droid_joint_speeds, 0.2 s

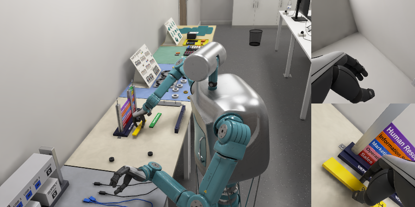R joints 88 92 -115 117 25 -46 88, 406 -480 36, 1 -1 -100, 89 -45 1, 12, tips 15 27 124, 15 63 125, 7 44 67. L joints 35 21 -57 100 94 98 -102, 542 236 221, 70 70 -17, -13 -12 -98, 32, tips 14 -23 125, 21 -70 125, 4 -70 125. Torso joints 264. Base. Camera 445 1057 1005, -9 -88 -47, -99 13 -6

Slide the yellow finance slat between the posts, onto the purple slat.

[0.05, 0.11, 0.12, 0.10, 0.19, -0.08, -0.21, 1.00, 0.000, 0.000, 0.000, 0.000, 0.000, 0.000, 0.000, 0.000, -0.009, 0.00, 0.00, 0.00, 0.00, 0.00, 0.00, 0.00, 0.67, 0.000, 0.000, 0.000, 0.000, 0.000, 0.000, 0.000, 0.000, 0.000, 0.000, 0.000, 0.000, 0.00]
